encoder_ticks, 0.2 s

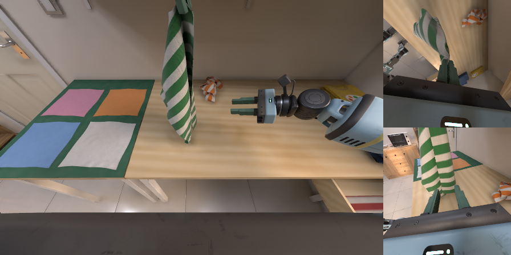R joints 97 63 -80 107 145 -31 -80, 535 -156 992, 29 92 -28, 96 -25 14, 36. L joints 151 13 -89 64 119 -91 105, 551 16 1257, 19 -30 -93, 71 -62 34, 3. Torso joints 405. Base. Head 0 52. Camera 190 0 1304, 62 0 -78, 0 -100 0
3157,2763,1132,3261,3699,1696,1141,36,3770,2199,1033,2779,3397,1017,3238,3,405,0,0,2048,2048,2634

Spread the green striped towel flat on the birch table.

3072,2720,1219,3208,3754,1683,1107,36,3769,2199,1032,2780,3397,1018,3239,0,406,0,0,2048,2048,2634
